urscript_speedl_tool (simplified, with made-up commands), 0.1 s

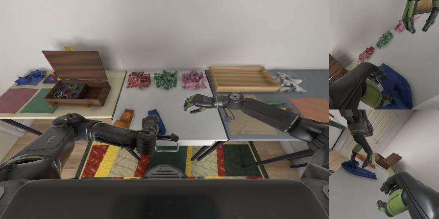R 137 511 351, -48 87 12, -85 -49 21, 24, tips 15 27 124, 21 66 125, 4 67 125, -13 67 122, -27 68 110. L -51 544 261, 0 98 19, 3 19 -98, 37, tips 15 -21 124, 21 -72 125, 4 -73 126, -12 -73 122, -27 -75 109. Base. Head 0 55. Camera 1362, 0 82 57, 100 0 0

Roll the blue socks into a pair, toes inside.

right: speedl(in_tool([0.000, 0.000, 0.000, 0.00, 0.00, 0.00]), a=5)
right: rq_move(191)
right: set_thumb([0.000, 0.000, 0.000])
right: set_index([0.000, 0.000, 0.000])
right: set_middle([0.000, 0.000, 0.000])
right: set_ring([0.000, 0.000, 0.000])
right: set_little([0.000, 0.000, 0.000])
left: speedl(in_tool([0.001, 0.003, -0.001, 0.24, 0.01, 0.00]), a=5)
left: rq_move(158)
left: set_thumb([0.000, 0.000, 0.000])
left: set_index([0.000, 0.000, 0.000])
left: set_middle([0.000, 0.000, 0.000])
left: set_ring([0.000, 0.000, 0.000])
left: set_little([0.000, 0.000, 0.000])
set_base([0.000, 0.000, 0.00])
set_head([0.00, 0.00])
